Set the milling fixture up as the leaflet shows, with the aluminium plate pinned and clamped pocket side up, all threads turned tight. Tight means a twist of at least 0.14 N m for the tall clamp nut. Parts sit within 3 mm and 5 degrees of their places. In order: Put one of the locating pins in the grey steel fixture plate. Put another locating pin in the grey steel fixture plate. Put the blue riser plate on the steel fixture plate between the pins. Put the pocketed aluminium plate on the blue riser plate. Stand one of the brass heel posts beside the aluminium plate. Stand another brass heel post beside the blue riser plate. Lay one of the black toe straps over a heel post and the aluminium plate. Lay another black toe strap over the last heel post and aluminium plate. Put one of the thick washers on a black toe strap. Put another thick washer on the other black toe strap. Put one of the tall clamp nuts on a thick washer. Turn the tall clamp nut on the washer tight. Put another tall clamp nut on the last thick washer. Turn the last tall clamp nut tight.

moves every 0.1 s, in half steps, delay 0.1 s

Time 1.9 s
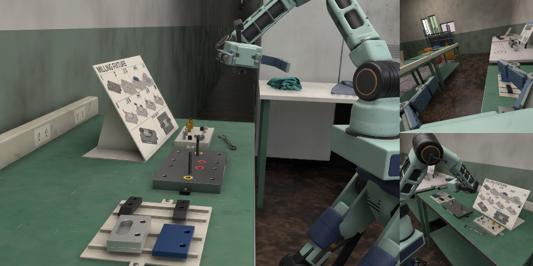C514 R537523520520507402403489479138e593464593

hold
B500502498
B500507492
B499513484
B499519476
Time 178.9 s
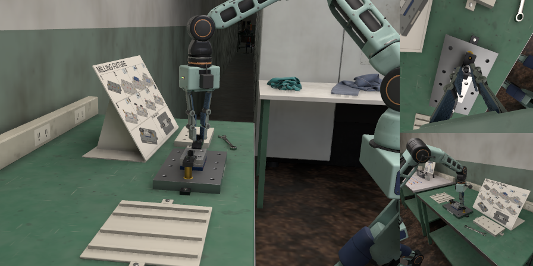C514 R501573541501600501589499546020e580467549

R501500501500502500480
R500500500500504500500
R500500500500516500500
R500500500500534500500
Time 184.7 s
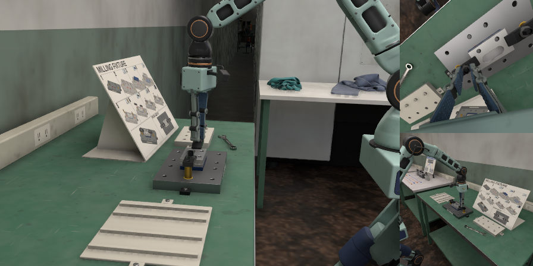C514 R501573541501600501456501410020e577461529

R500500500500398500500
R500500500500398500500
R500500500499398499500
R500500500499400499500
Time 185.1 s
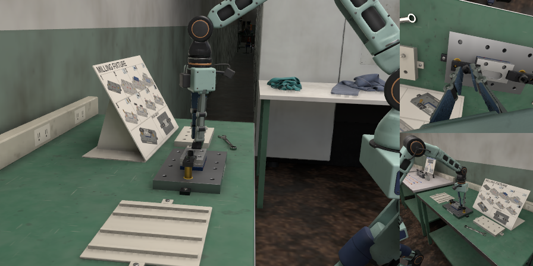C514 R501573541501600501541501409020e578462534

R500500500500400500500
R500500500500398500500
R500500500500398500500e505512535
R499500501500396500500
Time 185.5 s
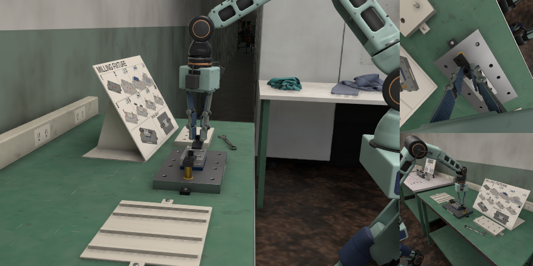C514 R501573541501600501593499463020e579464540

R501500501499398499500
R500500500499404499500
R500502500500442500500
R500500500
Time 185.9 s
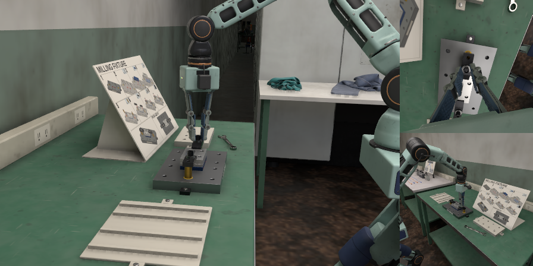C514 R501573541501600501595499530020e580467547

hold
hold
R500500500500500500480
R500500500500504500500
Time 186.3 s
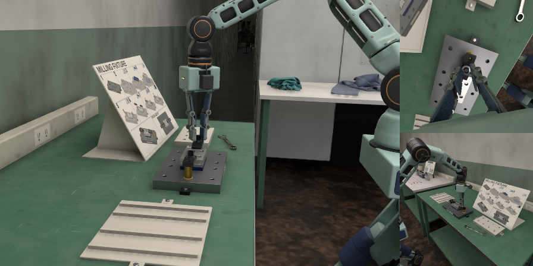C514 R501573541501600501589499546020e580467548

R500500500500516500500
R500500500500534500500
R500500500500566500500
R499500499500594500500
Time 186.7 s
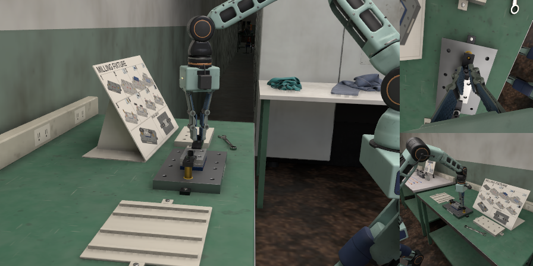C514 R501573541501600501596499528012e580466547

R499500499500606500500
R499502499501608501500
R499502499501606501500
R499502499500606500500
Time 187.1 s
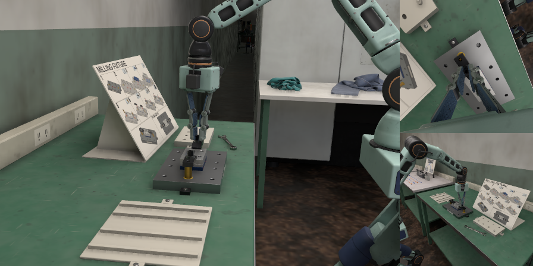C514 R501573541501600501591499459012e579464540

R499502499500608500500
R499502499500608500500
R499502499500608500500e495496479
R499502499500608500500
